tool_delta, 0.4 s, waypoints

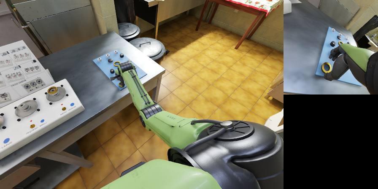R -142 626 556, 0 100 0, -45 0 89, 56, tips 15 11 124, 24 83 125, 6 82 125, -10 40 66. Base. Head -26 54. Camera 672, 0 81 58, 100 0 0

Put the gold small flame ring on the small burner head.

R500501521500500500501t500499500i500499500m500500500r500500500 B500500500 E500500
